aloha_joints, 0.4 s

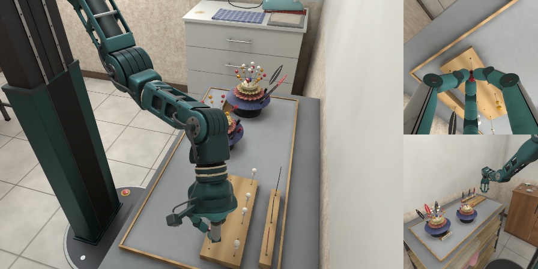R joints 31 38 55 -22 -62 -144, 539 -317 110, -2 2 -100, -46 89 3, 7, tips 0 -11 152, 11 7 152, -10 6 152. Torso joints 792. Base. Camera 638 -674 675, -24 74 -63, 95 30 -1
[0.538, 0.670, 0.967, -0.391, -1.078, -2.505, 0.05, 0.000, -0.011, 0.152, 0.011, 0.007, 0.152, -0.010, 0.006, 0.152, 0.792, 0.000, 0.000, 0.000]

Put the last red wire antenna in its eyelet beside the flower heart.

[0.515, 0.495, 1.428, -0.204, -1.379, -2.554, 0.00, 0.000, -0.001, 0.147, -0.002, -0.001, 0.145, 0.004, -0.002, 0.144, 0.792, 0.000, 0.000, 0.000]
